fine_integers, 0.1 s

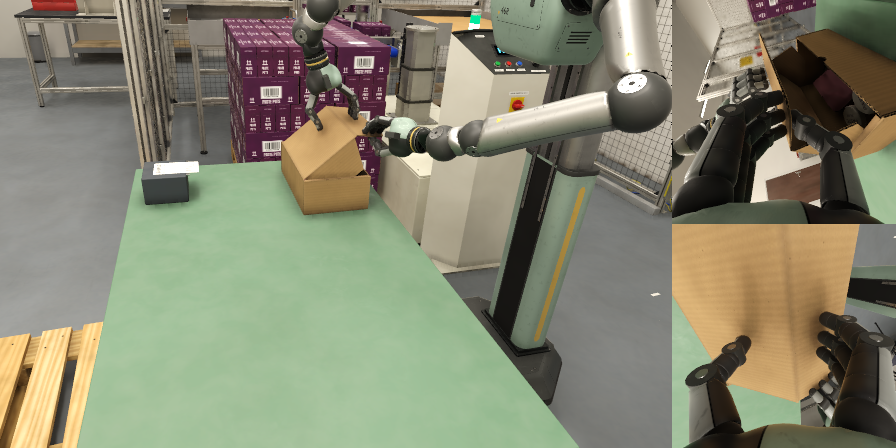R 577 -69 204, -34 0 -94, -94 -1 34, 78, tips 0 -49 145, 23 47 146, 0 47 146, -23 47 146. L 507 52 199, 37 -91 -19, 21 28 -94, 0, tips 0 11 144, 23 -9 146, 0 -5 146, -23 -1 146. Base. Camera 906 1181 587, -23 -85 -48, -97 24 4
57694,-6859,20416,20356,-20232,-3590,7810,0,-4870,14465,2303,4708,14617,0,4709,14611,-2303,4734,14633,50746,5235,19904,-813,21386,-16620,0,0,1124,14407,2303,-854,14642,0,-480,14594,-2303,-114,14605,0,0,0

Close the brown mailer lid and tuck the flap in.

57571,-7061,20441,20354,-20241,-3587,7840,0,-4912,14464,2303,4741,14617,0,4743,14611,-2303,4768,14633,50781,5236,20012,-712,21367,-16486,34,0,-1365,12912,2303,1066,13757,0,727,14009,-2303,130,14474,-11,1,-1
